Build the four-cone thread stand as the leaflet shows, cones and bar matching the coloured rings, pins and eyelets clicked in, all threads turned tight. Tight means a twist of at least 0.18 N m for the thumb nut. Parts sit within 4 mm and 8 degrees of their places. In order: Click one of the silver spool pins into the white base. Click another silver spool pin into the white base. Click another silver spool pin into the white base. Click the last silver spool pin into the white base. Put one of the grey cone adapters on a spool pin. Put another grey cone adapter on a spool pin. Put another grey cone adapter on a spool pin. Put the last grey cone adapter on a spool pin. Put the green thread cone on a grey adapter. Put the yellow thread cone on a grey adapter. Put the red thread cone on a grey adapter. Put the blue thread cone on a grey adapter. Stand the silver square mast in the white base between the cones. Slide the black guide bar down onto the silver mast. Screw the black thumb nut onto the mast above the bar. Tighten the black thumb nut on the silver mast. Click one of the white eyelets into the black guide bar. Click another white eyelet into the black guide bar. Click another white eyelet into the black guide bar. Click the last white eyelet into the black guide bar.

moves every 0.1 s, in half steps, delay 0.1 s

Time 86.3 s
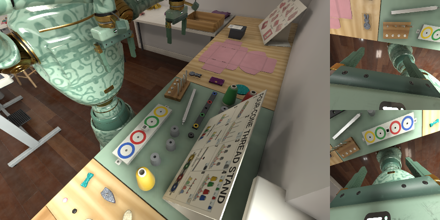C549 R458569370501600501438501422110e410506316 L512579441501600500438500422110e499541511

hold
R498492501e496486508 L498492501
R496478501e486462515 L498478501e502492499
R497462503499500498500e482444521 L496462501499500498500e501482497
R497450503e480438521 L497452503e499472498
R498448501e483442518 L498448501e501466496
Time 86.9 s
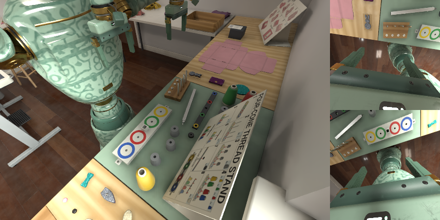C549 R457561371502600500438501422110e406496320 L512572442502600499438500422110e500537510

R501452497e486448515 L499452498e501464496
R501468497e493458511 L501466497e499468498
R502484499501500502500e498472507 L502484499501500502500e499482498
L500496500e502494499
Le502502499
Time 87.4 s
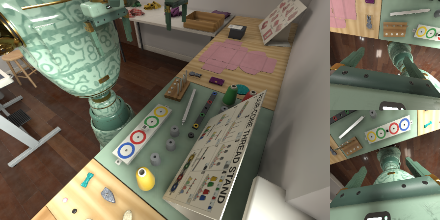C549 R458554371501600500438501422110e404486323 L512564441500600500438500422110e500531509

hold
hold
hold
R498498501 B502501501
B506503503
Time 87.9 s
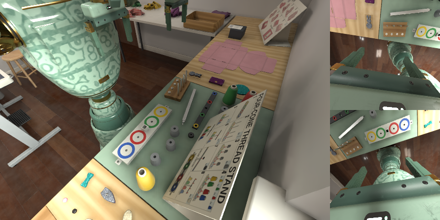C549 R458554371501600500438501422110e405486323 L512564441501600500438500422110e500531509

B511505506
B516508508
B521510510
B524512512
L502500499 B525512513
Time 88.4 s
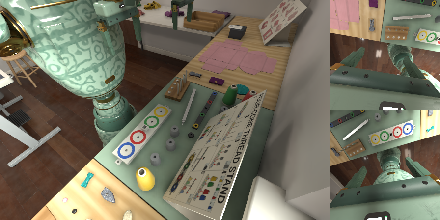C549 R470554371501600500441501420110e418486321 L522564443501600500440500420110e507531511

B525512512
B524512512
B522511511
B518508509
B513506506
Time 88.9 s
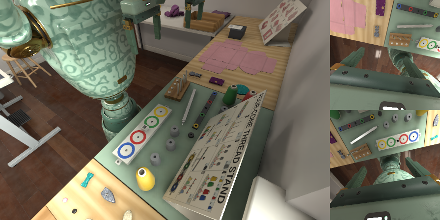C549 R486554371500600500444501417110e436486320 L535565446500600500444500417110e517531513

B507503503
hold
hold
hold
hold
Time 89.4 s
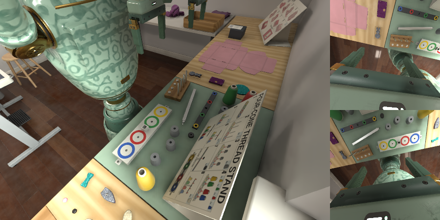C549 R487554371501600500444501417110e438486319 L536564446501600500444500417110e518531513

hold
R507510489500492500500 L494518494500510500500
R513520477500482500500 L487540485500520500500
R522532463500474500500 L484562478500528500500
R527538455500468500500 L483572474500532500460
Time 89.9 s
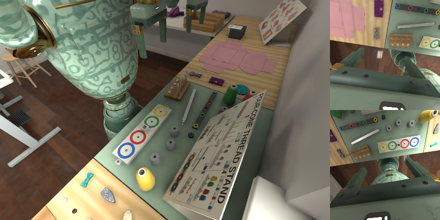C549 R490557368501600500452501412110e439489317 L534570444501600500436500423110e519532513

R529542455500466500500 L481576475498536501460
R529542455500466500500 L479578475498536501460
R529542455500466500500 L479578475499536498460
R529540453499466498500 L479578475499536498462
R529540455499468498500 L482578477498536501500
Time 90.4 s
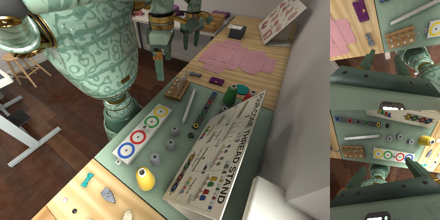C549 R499570354500600501486501401110e443506307 L529594436501600501413501451032e523539508

R529542455499466498500 L482580478498536501500
R529542455500466500500 L483578480497534499500
R529542453500466500500 L486572483499532498500
R529540455499466498500 L492554490500522500500
R531540454499466498500 L496538495500512500500
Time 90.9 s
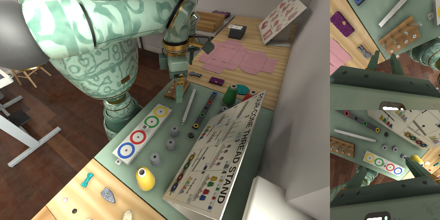C549 R507581341500600501518501402110e445520303 L526615431501600500402501479032e526547502

R529540455499468498500 L498522501
R528538457500468500500 L498510501
R522530465498474501500 L500502500
R515520476497482499500
R507510489
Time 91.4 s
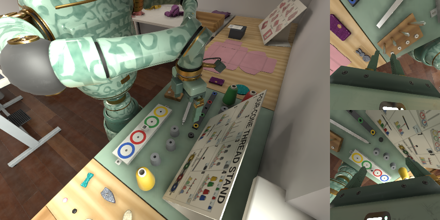C549 R514591330500600500543500410110e447530303 L526618431501600500402501481032e526549502

hold
L498500501500502500500
hold
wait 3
L498498501
R499496503
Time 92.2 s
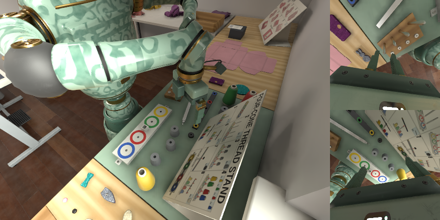C549 R514591330500600500543500410110e447531303 L526618431501600500402501482032e526549502

hold
hold
hold
L501514502
L501532502
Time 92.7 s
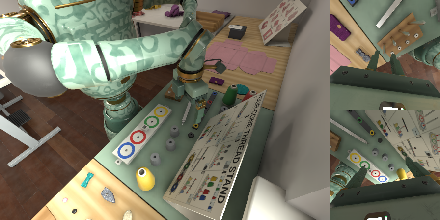C549 R514591330500600500543500410110e447530303 L526619431501600500402501482032e526549502

L499546503e502512493
L501550502499498498500
L500542500
L498530501
L499516503
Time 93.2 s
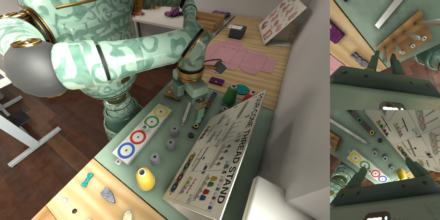C549 R514591330500600500543500410110e447530303 L526631432501600501402502481032e527553500

hold
L500500500
L500498500500500500468
hold
hold
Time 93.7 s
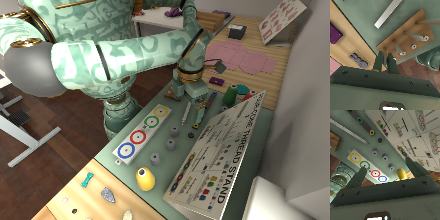C549 R514591330500600500543500410110e447530303 L526631432501600500402501481009e526553500

hold
L500496500
L500478500
L498456501
L497440499
L497430499
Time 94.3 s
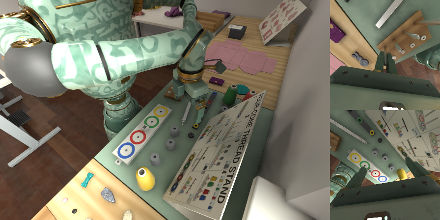C549 R514591330500600500543500410110e447531303 L526625432502600500402502481008e526550501

L496416493
L489404485
L480404471
L469416457
R499500498 L457434440
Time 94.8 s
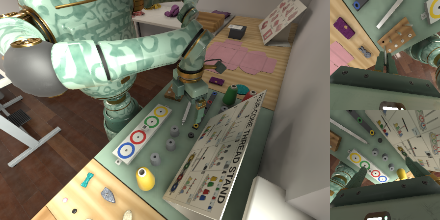C549 R514591330500600500543500410110e447531303 L523601427502600500402502481008e530542497

L449456426
L443480417
L443502416
L443520417
L444532419
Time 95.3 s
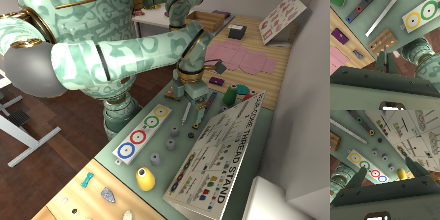C549 R514591330500600500543500410110e447531303 L509594405502600500402502481008e539539468

L444542419
L445548423
L449556428
L453564433
L459572440
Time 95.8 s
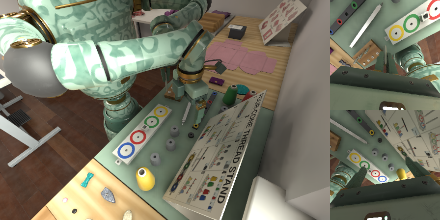C549 R514591330500600500543500410110e447531303 L494607384501600500402501481008e536548440

L464576449
L477564470
L492546488
L497528497
L500516500
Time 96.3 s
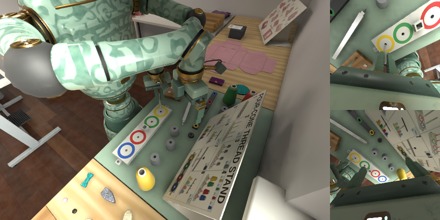C549 R514591330500600500543500410110e447531303 L488624375501600500402501481008e531559432

hold
hold
hold
L498508501
L496518499
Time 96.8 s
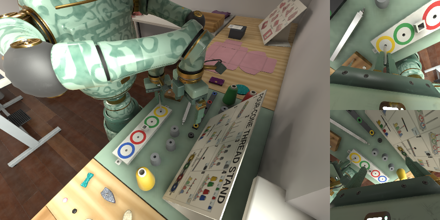C549 R514591330500600500543500410110e447531303 L488625375501600500402501481008e531561433

L496520499e493524504
L498518501e494522506
L501518502
L501520502
L500522500
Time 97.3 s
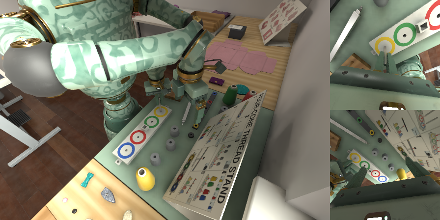C549 R514591330500600500543500410110e447531303 L488630375501600499402501481008e529565433

L500522500
L501518502
R500500500
hold
hold
L499508503500500500500
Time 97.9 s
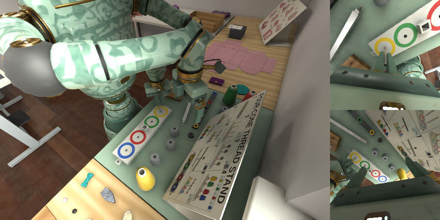C549 R514591330500600500543500410110e447531303 L488632375501600499402501481008e529566433

L498502501500500500519
L498500501500500500500
hold
hold
hold
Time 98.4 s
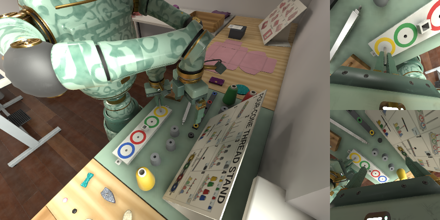C549 R514591330500600500543500410110e447531303 L488632375502600499402501481009e529566433

hold
L500494500
L500472500
L501446502
L508426510
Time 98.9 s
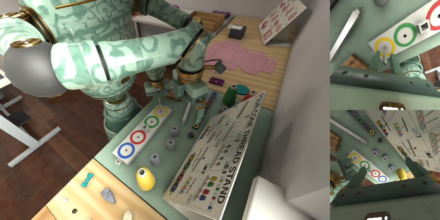C549 R514591330500600500543500410110e447530303 L488628375501600499402501481027e530561433

L516418524
L534432546
L552452567503500501504
L562468581e525478603
L563482584e516492613
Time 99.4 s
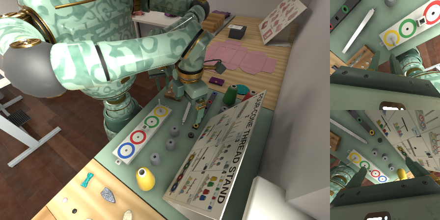C549 R514591330500600500543500410110e447530303 L497610386501600499402501481031e538549449

L563496584
L563506584
L562518579
L555528570
L534532546
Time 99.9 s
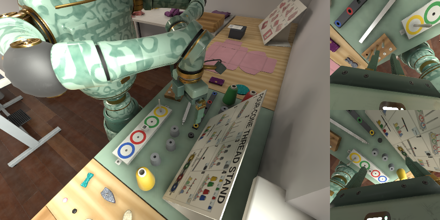C549 R514591330500600500543500410110e447531303 L514612409501600499402501481031e536550479

L513532519
L503522503
L501512502
L501504502
hold
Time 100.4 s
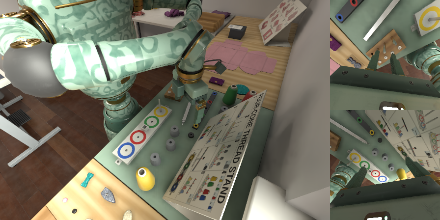C549 R514591330500600500543500410110e447530303 L517618413501600500402501481031e534552482

hold
hold
L500516500
L500534500
L498548501
L498550501
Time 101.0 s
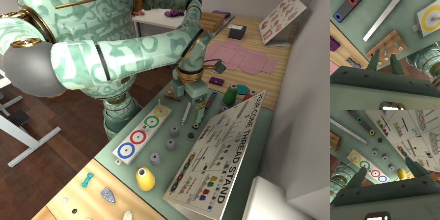C549 R514591330500600500543500410110e447531303 L517623413501600500402501481031e534556482

L500542500
L500530500
L500516500
hold
hold
